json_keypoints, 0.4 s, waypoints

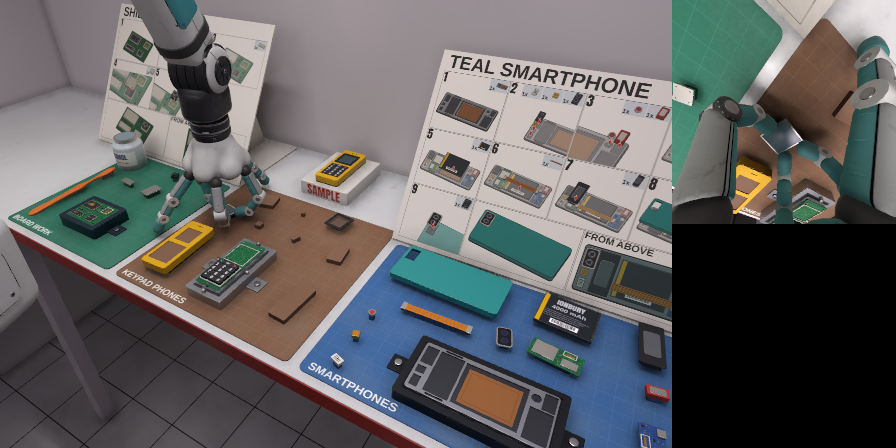R 570 -31 8, 1 0 -100, -52 -85 0, 33, tips 0 -27 132, 107 -34 134, 14 19 132, -13 19 132, -107 -35 134. Camera -36 -399 472, 78 22 -58, 26 -96 -1
{"arm": {"points": [569.5, -30.8, 128.3, 584.2, -8.2, 8.4, 556.5, -53.5, 8.3], "thumb": [0.0, -26.5, 132.3], "index": [106.8, -34.4, 134.3], "middle": [13.8, 19.1, 132.4], "ring": [-13.5, 19.3, 132.4], "little": [-106.9, -35.0, 134.1]}}

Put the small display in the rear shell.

{"arm": {"points": [568.3, -31.9, 136.3, 582.6, -10.1, 16.4, 555.7, -53.9, 16.3], "thumb": [0.0, -25.4, 131.6], "index": [103.5, -33.7, 136.7], "middle": [13.9, 18.6, 131.9], "ring": [-13.2, 18.5, 132.1], "little": [-103.8, -34.1, 136.5]}}
